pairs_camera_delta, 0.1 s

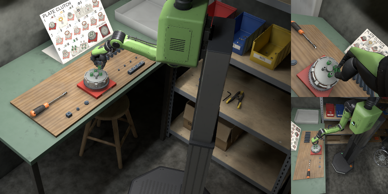R -238 -162 2084, -3 71 70, -90 -33 29, 5, tips 15 32 124, 16 60 125, 7 44 67, -10 41 60. Base. Camera 2317, 4 -73 -69

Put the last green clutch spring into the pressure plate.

position x=-10 y=+19 z=-27 rotation rx=-0.8 ry=-3.7 rz=-3.4 grip=-5 thumb thumb_x=+1 thumb_y=+5 thumb_z=-1 index index_x=+0 index_y=-4 index_z=-2 middle middle_x=+0 middle_y=+0 middle_z=+1 ring ring_x=+0 ring_y=+0 ring_z=+0 | base forward=+0 left=+0 turn_left=+0.0
